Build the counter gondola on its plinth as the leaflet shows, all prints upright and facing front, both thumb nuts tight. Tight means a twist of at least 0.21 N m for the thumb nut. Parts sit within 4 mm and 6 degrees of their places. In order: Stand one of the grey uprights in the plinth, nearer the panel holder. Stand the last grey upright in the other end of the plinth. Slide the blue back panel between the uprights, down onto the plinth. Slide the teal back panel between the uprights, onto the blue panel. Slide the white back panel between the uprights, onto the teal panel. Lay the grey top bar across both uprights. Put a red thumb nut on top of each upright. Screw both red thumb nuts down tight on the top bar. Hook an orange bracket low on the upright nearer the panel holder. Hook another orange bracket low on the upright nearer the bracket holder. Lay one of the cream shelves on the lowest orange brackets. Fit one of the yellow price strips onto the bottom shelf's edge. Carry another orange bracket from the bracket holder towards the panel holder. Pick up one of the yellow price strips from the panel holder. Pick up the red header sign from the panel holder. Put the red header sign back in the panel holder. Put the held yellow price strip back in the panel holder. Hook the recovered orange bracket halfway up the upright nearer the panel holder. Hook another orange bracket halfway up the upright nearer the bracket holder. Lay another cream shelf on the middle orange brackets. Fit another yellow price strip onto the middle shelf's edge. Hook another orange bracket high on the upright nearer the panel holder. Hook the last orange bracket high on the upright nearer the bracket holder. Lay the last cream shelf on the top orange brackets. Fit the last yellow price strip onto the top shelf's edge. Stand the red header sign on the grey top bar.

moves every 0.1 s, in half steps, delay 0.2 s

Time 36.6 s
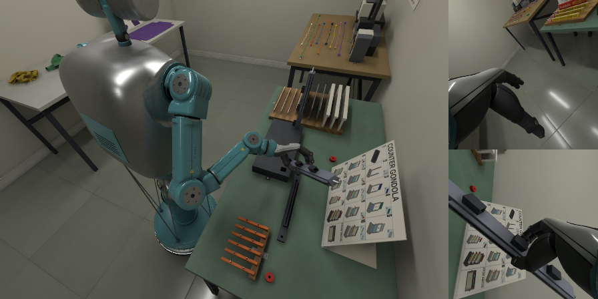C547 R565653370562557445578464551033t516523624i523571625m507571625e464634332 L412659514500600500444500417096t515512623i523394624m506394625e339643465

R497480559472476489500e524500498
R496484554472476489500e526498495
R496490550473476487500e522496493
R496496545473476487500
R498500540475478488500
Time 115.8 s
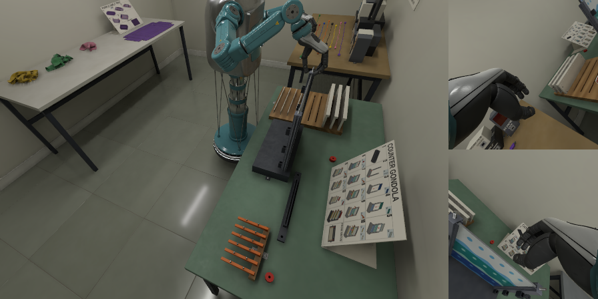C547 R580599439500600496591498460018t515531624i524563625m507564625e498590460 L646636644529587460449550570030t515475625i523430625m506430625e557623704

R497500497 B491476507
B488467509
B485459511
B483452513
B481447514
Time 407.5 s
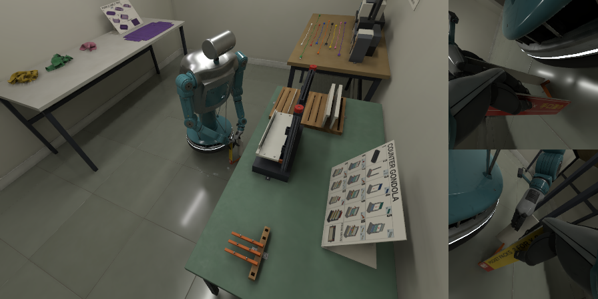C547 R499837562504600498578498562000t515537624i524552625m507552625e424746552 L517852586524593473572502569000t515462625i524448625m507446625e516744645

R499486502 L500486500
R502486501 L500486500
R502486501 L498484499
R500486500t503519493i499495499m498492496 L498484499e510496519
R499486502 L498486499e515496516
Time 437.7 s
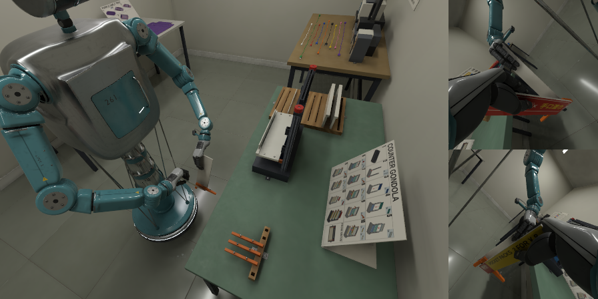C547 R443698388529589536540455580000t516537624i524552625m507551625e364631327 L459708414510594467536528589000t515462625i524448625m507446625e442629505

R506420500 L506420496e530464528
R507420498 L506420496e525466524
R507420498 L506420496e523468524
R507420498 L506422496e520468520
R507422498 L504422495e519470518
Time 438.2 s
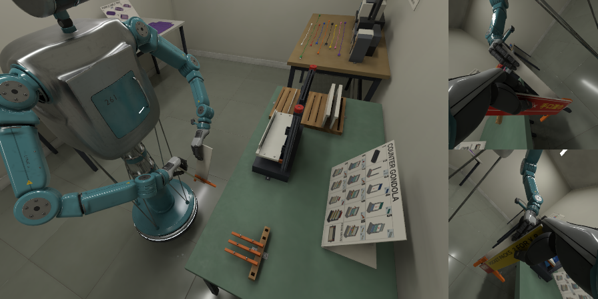C547 R445675387529589536540455580000t516537624i524552625m507551625e366620314 L461685413510594467536528589000t515462625i524448625m507446625e450619513

R506420500 L506420496
R504432501 L503432497
R503452499 L503452497
R502466501 L501468498
R504470501 L501472498
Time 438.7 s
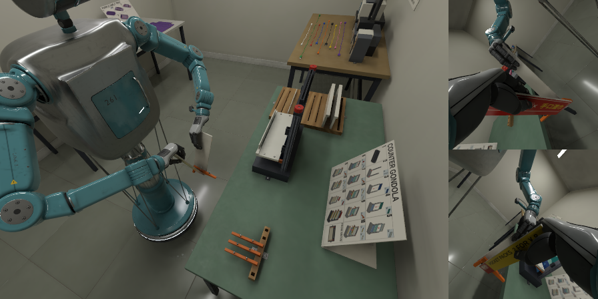C547 R446658387529589536540455580000t516537624i524552625m507551625e368611308 L463668413509594467536528589000t515462625i524448625m507446625e454612517

R504474501 L501474498i497509497m498508496
R502480501 L501480498
R500484500 L501484498
R500484500 L501486498
R501488503 L501488498m500509495
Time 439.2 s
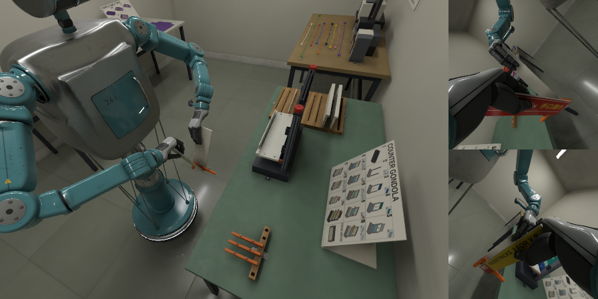C547 R446651386529589536540455580000t516537624i524552625m507551625e369608306 L463661412509594467536528589000t515462625i524448626m506446625e455610518

R501494503
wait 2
Lm499508496
B501500500
B509500500
B524500500
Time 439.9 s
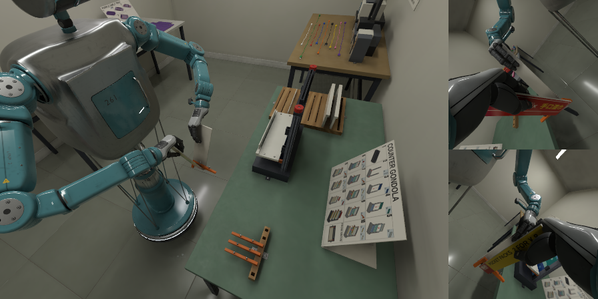C547 R447649386529589536540455580000t516537624i524552625m507551625e369608306 L463659412509594467536528589000t515462625i524448626m507446625e455609518

B539500500
B548500500
B549501500
B542501500
B528500500
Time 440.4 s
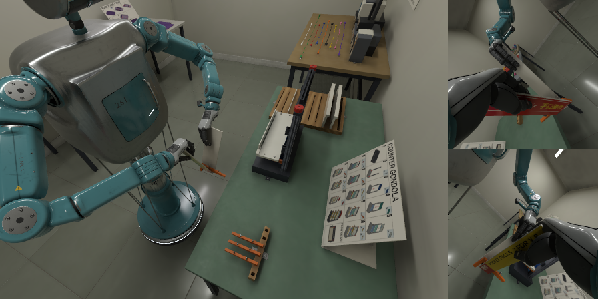C547 R463650378529589536540455580000t516537624i524552625m507551625e388608297 L480660404509594467536528589000t515462625i524448626m507446625e474610509

B512499500
hold
B499500500
B501501500
B503500500
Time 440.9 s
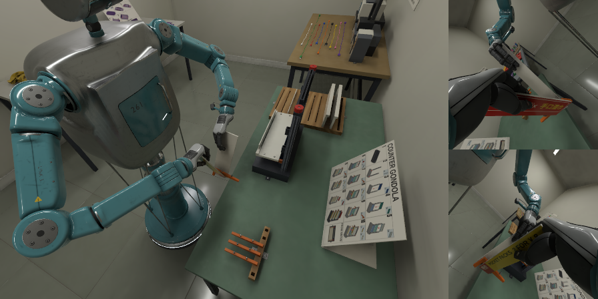C547 R472649374529589536540455580000t516537624i524552625m507551625e395608293 L489659400509594467536528589000t515462625i524448626m507446625e481609505

B505500500
B506500500
B507500500
B507500500
B508500500
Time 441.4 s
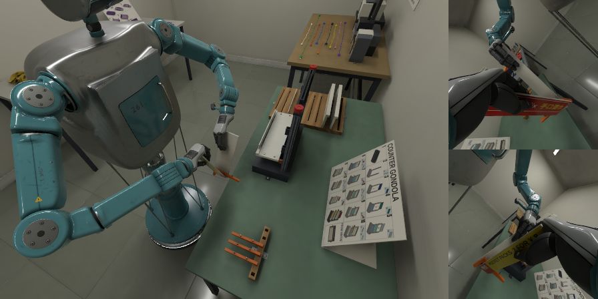C547 R474649373529589536540455580000t516537624i524552625m507551625e397608292 L491659399509594467536528589000t515462625i524448626m507446625e483610504

B509500500
B509500500
B509500500
B510500500
B510500500
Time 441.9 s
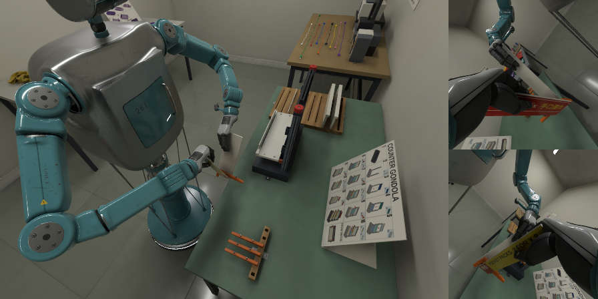C547 R479649371529589536540455580000t516537624i524552625m507551625e402608290 L495659397509594467536528589000t515462625i524448626m507446625e488610502

B510500500
B510500500
B510500500
B510500500
B510500500
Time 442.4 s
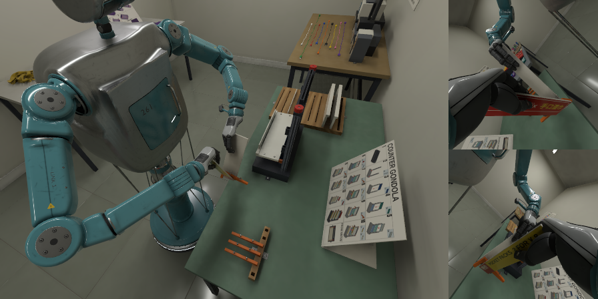C547 R484649369529589536540455580000t516537624i524552625m507551625e407608288 L500659395509594467536528589000t515462625i524448626m507446625e493609500

Rt501520492 B510500500
B510500500
B509500500
B508500500
B508500500
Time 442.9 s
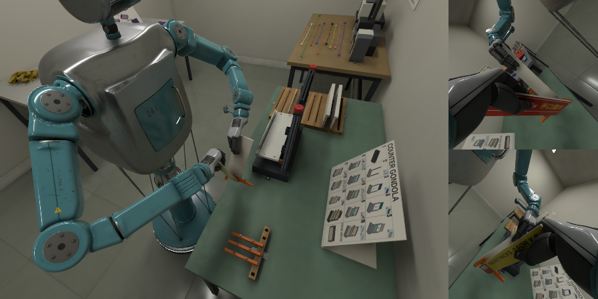C547 R489649366529589536540455580000t515537624i524552625m507551625e412608286 L506659392509594467536528589000t515462625i524448626m507446625e498610498

B507500500
B506500500
B505500500
B505500500
B504500500
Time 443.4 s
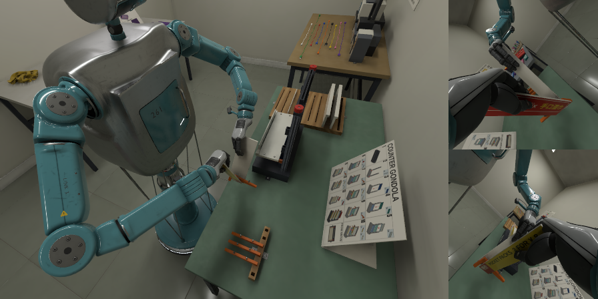C547 R492649365529589536540455580000t515537624i524552625m507551625e415608284 L509659391509594467536528589000t515462625i524448626m507446625e501610496

hold
B501500500
hold
hold
B501500500
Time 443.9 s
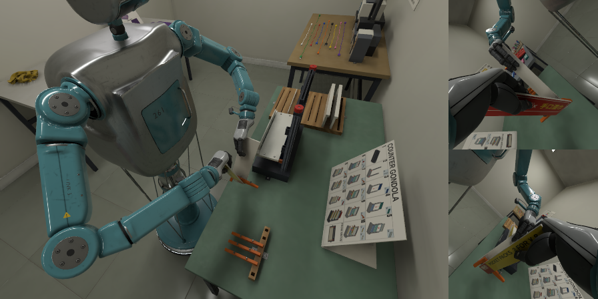C547 R494649364529589536540455580000t515537624i524552625m507551625e416608284 L510659390509594467536528589000t515462625i524448626m507446625e502609496

hold
B502500500
B503500500
B503500500
B503500500
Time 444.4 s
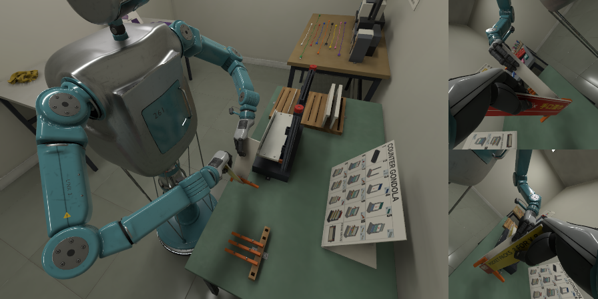C547 R494649364529589536540455580000t515537624i524552625m507551625e417608283 L511659390509594467536528589000t515462625i524448626m507446625e503609495

B503500500
Li498508497 B504500500
B505500500
B505500500
B504500500
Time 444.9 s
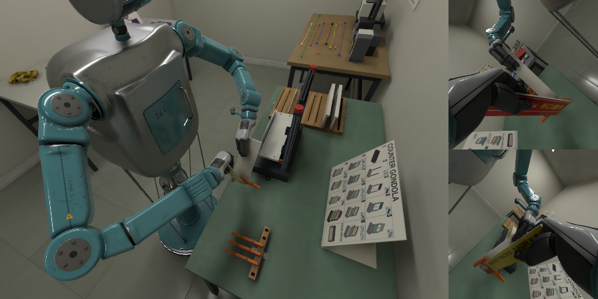C547 R496649363529589536540455580000t515537624i524552625m507551625e419608282 L513659389509594467536528589000t515462625i524448626m507446625e505609494

B505500500
B505500500
B505500500
B505500500
B505500500
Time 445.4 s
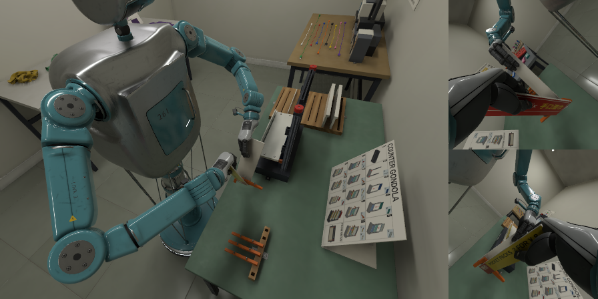C547 R499649362529589536540455580000t515537624i524552625m507551625e422608281 L515659388509594467536528589000t515462625i524448626m507446625e507610493

B505500500
B505500500
B505500500
B505500500
B504500500
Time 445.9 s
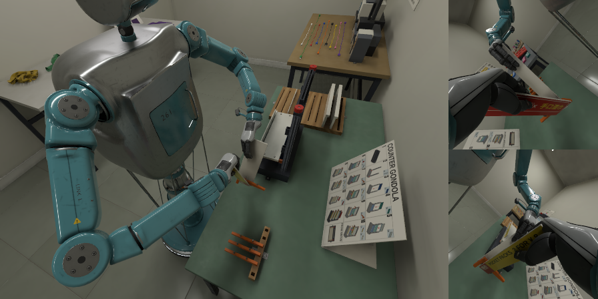C547 R501649361529589536540455580000t515537624i524552625m507551625e424608280 L518659387509594467536528589000t515462625i524448626m507446625e510610492

B504500500
B504500500
B503500500
B503500500
B503500500
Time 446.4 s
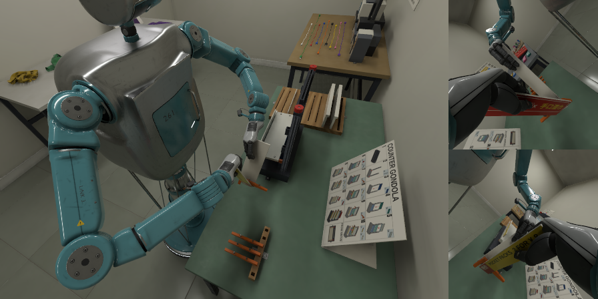C547 R503649360529589536540455580000t515537624i524552625m507551625e426608279 L520660385509594467536528589000t515462625i524448626m507446625e512610491

hold
B501500500
hold
hold
hold
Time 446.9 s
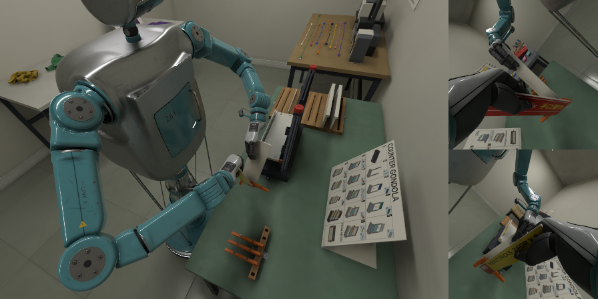C547 R504649359529589536540455580000t515537624i524552625m507551625e427608279 L521659385509594467536528589000t515462625i524448626m507446625e513609491

R500508496504500500500 L500506496502500501500
R497516490507500498500 L498510493504500500500
R498520489508500497500 L497512490505500498500
R498520489508500497500 L497514490506500500500
R497520490509500499500 L499514491506500500500
R500520489509500499500 L499514491504500500500
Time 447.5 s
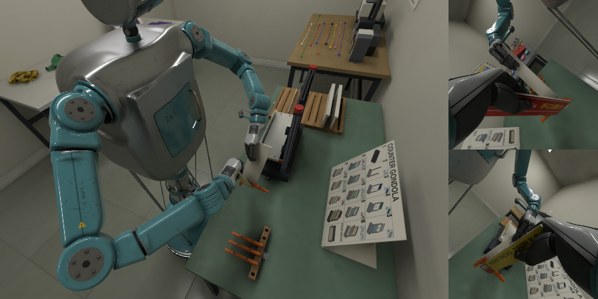C547 R504653357529587540539451578000t515537624i524552625m507551625e424611280 L521662383510595471536524590000t515462625i524447626m507446625e514611488

R498520489507500498500 L498514489504500500500
R497520490508500497500 L498512489506500500500
R497520490508500497500 L497512490507500498500
R497522490509500499500 L497514490505500498500
R497522490509500499500 L499514491504502500500
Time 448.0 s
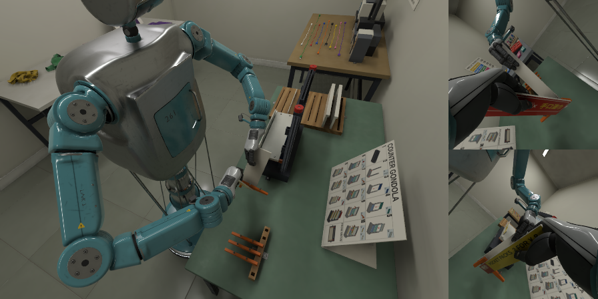C547 R503659354530584545539446575000t515537624i524552625m507551625e420615283 L520666381511597477536518592000t515462625i524447626m507446625e514614483

R497520490507500498500 L499514491506502500500
R499520491507500498500 L497514490506500500500
R499522491507500498500 L498514489504500500500
R498522489508500497500 L500512489504500500500
R498520489510502497500 L498512489506500500500
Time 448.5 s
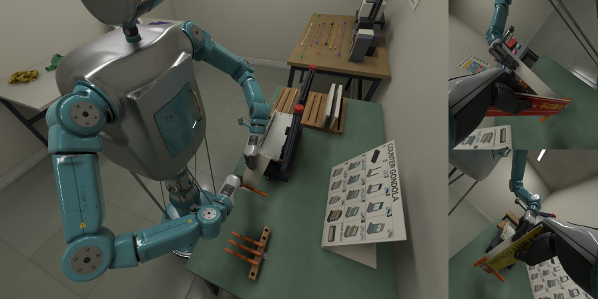C547 R503664352530581550539442571000t515537624i524552625m507551625e418620286 L520670379511598482537512592000t515462625i524447626m507446625e515616478

R497520490509502499500 L497512490507500498500
R498520493507500498500 L497514490505500498500
R500516496 L498512495
R501512498 L499510497
R500510500 L500510500
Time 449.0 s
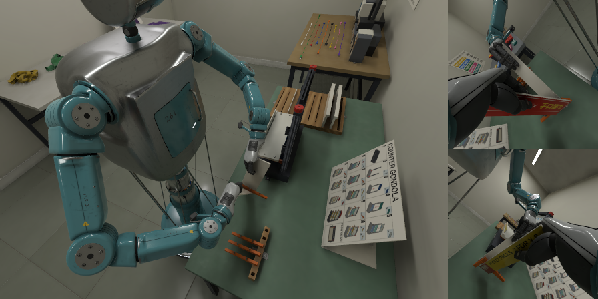C547 R503669349531578554539437568000t515537624i524552625m507551625e416624290 L520673377512599488537507593000t515462625i524447626m507446625e515618474

R500508500 L500510500
R500504500
hold
hold
hold
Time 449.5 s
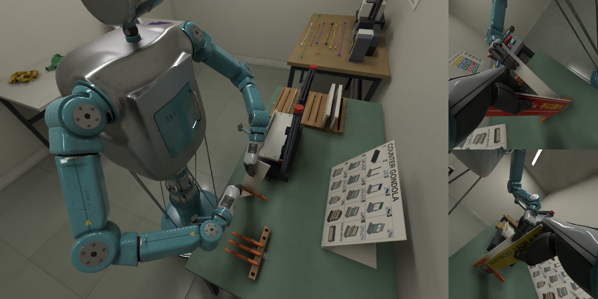C547 R503671349532578554539437568000t515537624i524552625m507551625e417624291 L520675377512598488537507593000t515462625i524447626m507446625e515619474

hold
R500502500 L500502500
R500504500 L500504500
R499506502 L498506499
R500506500 L498506499
R499504497 L500504500
R498500495 L502500501
R496500494 L501500503
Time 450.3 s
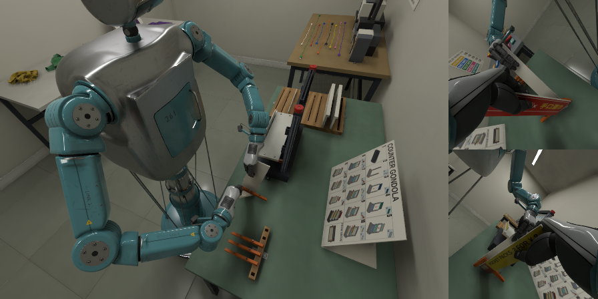C547 R503673349532578554539437568000t515537624i524552625m507551625e417625291 L520677377512598488537507593000t515461625i524447626m507446625e514620474

R496500494 L501500503
R497502492 L501500503
R497502492
R497502492 L501498503
R497502492
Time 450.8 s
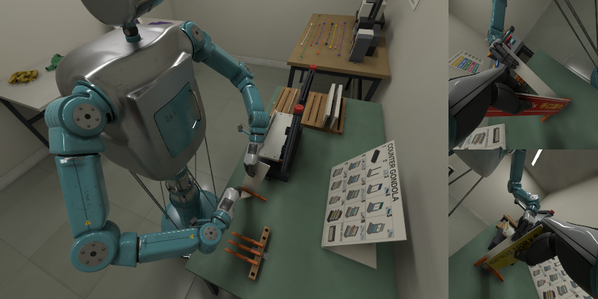C547 R502673347532578555538437567000t515537624i524553625m507552625e416625291 L520677377512598488537507593000t515461624i524447626m507446625e514619474

R497500492
R497498492 L500500500
R495498490
R495498490 L502500501502500501500
R495500492
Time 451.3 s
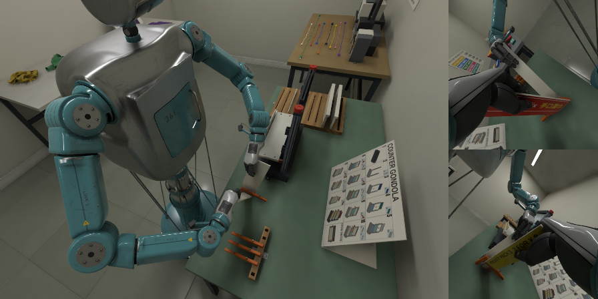C547 R501673345532578555538437567000t515537624i524553625m507552625e415624290 L520676377512598488537507593000t515461624i524447626m507446625e514619474

R496500494499500502500 L500500500
R495500492
R495498490
R494498489 L502498505
R494496489 L505498510
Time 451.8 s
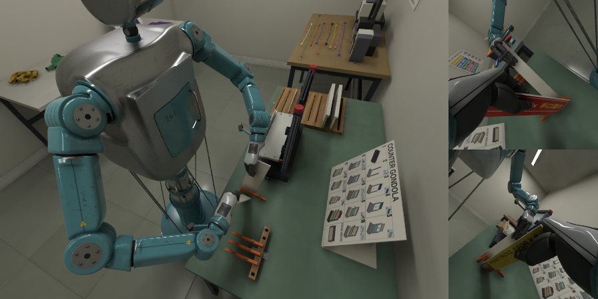C547 R500673343531578554539437568000t515537624i524553625m507552625e414623289 L520677378512599488537507593000t515461624i524447626m507446625e515619474

R494496489 L506498513
R496492488 L506496513
R495478490 L505478510
R497460492 L503460508e514478514
R498452495 L505450508t502479491i498508497
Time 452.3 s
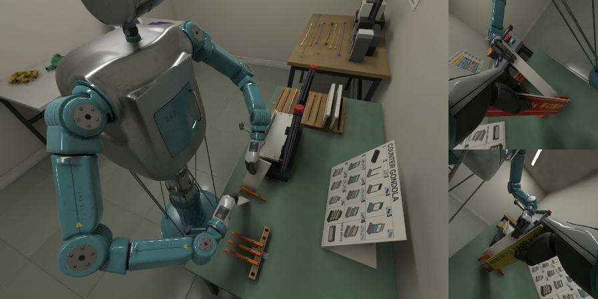C547 R498671340531578554539437568000t515537624i524553625m507552625e412621287 L521676380512599488537506593000t515461624i524447626m507446625e515617477

R498450495 L505450510
R497450497 L503450508
R497454497 L503454508
R499472497 L502472505
L501490503
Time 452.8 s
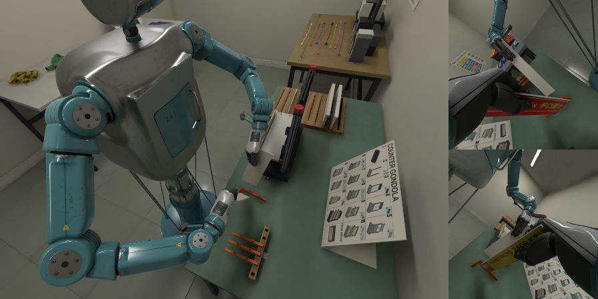C547 R497659338531578554539438568000t515537624i524553625m507552625e409614282 L522663382512599488537507593000t515461624i524447626m507446625e518612480

R500498500
hold
R500500500
Rt503519493i499494498
hold
hold
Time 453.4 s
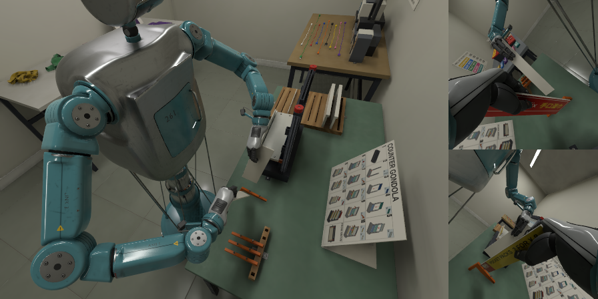C547 R497656338531578554539437568000t516538624i524553625m507552625e409614281 L523660383512599488537506593000t515461624i524447626m507446625e518611481

R500486500 L500488500
R500470500 L500470500
R500446500 L501444498
R500424500 L501422498
R499410502 L500410500
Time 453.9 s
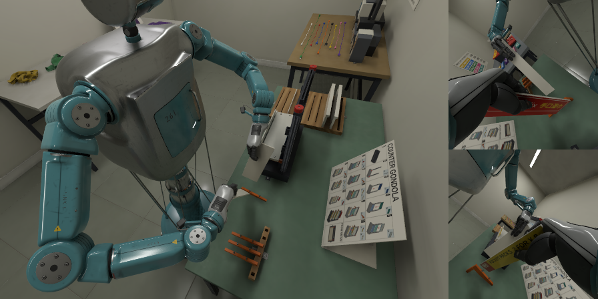C547 R497650338531578554539438568000t516538624i525553626m507552625e409611279 L523654383512599488537507593000t515461624i524447626m507446625e520609481

R499408502 L499408502e525462497
R499420502 L499420502
R502436501 L500438500
R502458501 L501458498
R500474500 L501474498
